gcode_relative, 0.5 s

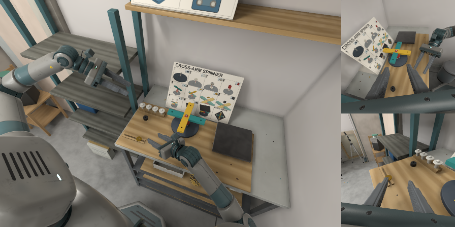R 486 48 87, 24 85 -47, 91 -37 -19, 56. L 534 215 328, 37 -69 -62, -88 -47 0, 50. Camera 119 -234 851, 56 29 -77, 48 -88 2

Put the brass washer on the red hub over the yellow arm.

T1 G91 G1 X-14.6 Y52.9 Z-4.3 A-10.8 B-5.0 C12.5 S55.9
T2 G91 G1 X0.0 Y0.3 Z-0.1
